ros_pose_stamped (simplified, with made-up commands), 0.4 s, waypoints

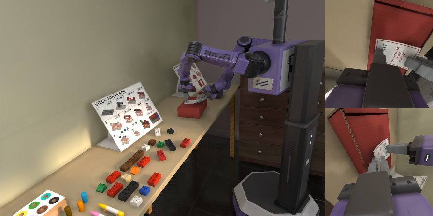R 483 174 92, 74 35 -57, 52 25 82, 13. L 564 214 83, 3 -6 -100, -91 -43 0, 0. Base. Camera -510 1308 624, 73 -59 -36, -65 -75 -10
right_pose: {position: {x: 0.4833, y: 0.1741, z: 0.0920}, orientation: {x: 0.475, y: 0.749, z: 0.389, w: 0.248}}
right_gripper: {position: 0.0133}
left_pose: {position: {x: 0.5645, y: 0.2140, z: 0.0835}, orientation: {x: 0.844, y: -0.536, z: 0.029, w: 0.019}}
left_gripper: {position: 0.0000}
base: {forward: 0.0000, left: 0.0000, turn_left: 0.000}

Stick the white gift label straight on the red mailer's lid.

right_pose: {position: {x: 0.4750, y: 0.1679, z: 0.0999}, orientation: {x: 0.476, y: 0.750, z: 0.389, w: 0.246}}
left_pose: {position: {x: 0.5646, y: 0.2143, z: 0.0794}, orientation: {x: 0.844, y: -0.536, z: 0.028, w: 0.021}}
base: {forward: 0.0001, left: 0.0000, turn_left: 0.000}
